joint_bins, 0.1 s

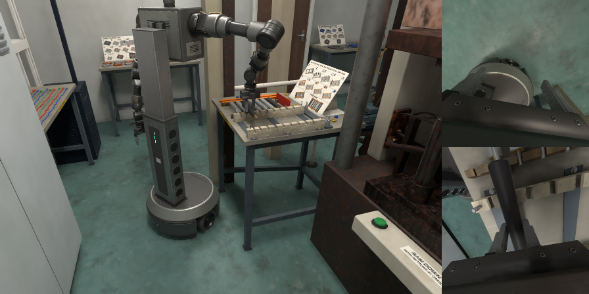R joints 66 90 -121 131 -43 -32 -118, 181 -472 952, 0 1 -100, 81 -58 0, 29. L joints 1 29 -122 44 15 -18 -146, -20 384 562, 0 0 -100, 98 17 0, 110. Torso joints 926. Base. Camera -1109 -1338 1549, 67 57 -48, 64 -77 -2

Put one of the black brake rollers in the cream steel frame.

124 140 126 122 138 136 110 49 128 128 128 129 128 128 128 255 128 128 128 128
